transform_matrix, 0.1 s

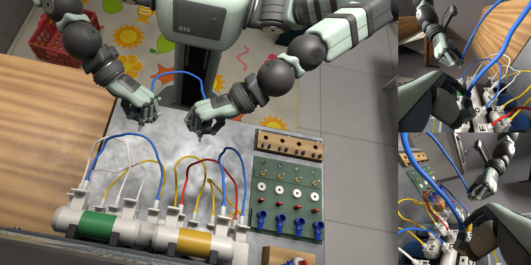R 501 -66 379, 46 16 -87, 10 97 23, 2, tips 13 28 91, 15 49 93, 5 38 53, -8 36 47. L 503 59 381, 46 -14 -87, -13 96 -23, 2, tips 14 -28 90, 15 -47 92, 5 -38 53, -8 -36 47. Base. Camera 755 46 956, -41 2 -91, -17 98 10
right matrix: -0.880 0.100 0.464 0.501 0.193 0.968 0.158 -0.066 -0.434 0.229 -0.871 0.379; gripper: 0.002; thumb: 0.013 0.028 0.091; index: 0.015 0.049 0.093; middle: 0.005 0.038 0.053; ring: -0.008 0.036 0.047
left matrix: -0.875 -0.132 0.465 0.503 -0.222 0.965 -0.143 0.059 -0.430 -0.228 -0.874 0.381; gripper: 0.002; thumb: 0.014 -0.028 0.090; index: 0.015 -0.047 0.092; middle: 0.005 -0.038 0.053; ring: -0.008 -0.036 0.047
base: 0.000 0.000 0.000

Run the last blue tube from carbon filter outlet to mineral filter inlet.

right matrix: -0.895 -0.002 0.447 0.546 0.109 0.969 0.224 -0.050 -0.433 0.249 -0.866 0.369; gripper: 0.000; thumb: 0.016 0.045 0.081; index: 0.019 0.032 0.082; ring: -0.008 0.035 0.047
left matrix: -0.894 -0.022 0.447 0.547 -0.131 0.968 -0.213 0.035 -0.428 -0.249 -0.869 0.371; gripper: 0.000; thumb: 0.017 -0.045 0.081; index: 0.019 -0.031 0.081; ring: -0.008 -0.036 0.046
